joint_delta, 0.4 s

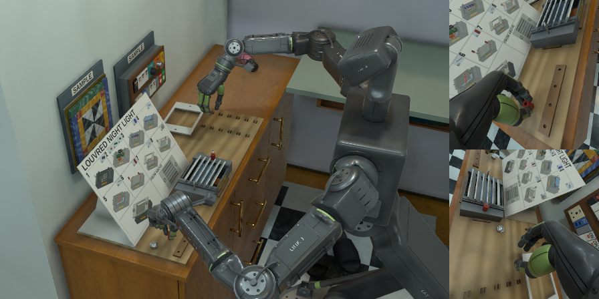R joints 97 58 -100 80 119 -58 -44, 549 -297 143, 0 0 -100, 54 84 0, 23, tips 15 28 125, 24 66 125, 6 66 126, -10 40 66, -21 39 59. L joints 50 54 -51 100 77 -62 -13, 506 223 56, 0 0 -100, -68 74 0, 6, tips 15 -35 124, 24 -56 126, 7 -57 126, -10 -40 61, -21 -40 55. Torso joints 356. Base. Camera 60 1225 1181, 22 -76 -61, -96 -29 2

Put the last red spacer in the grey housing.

Rt500500500i500501500m500500500r500500499l500501500 L514502506508507482508494t501488496i498507498m499506497r500500497l500499497 B500500500
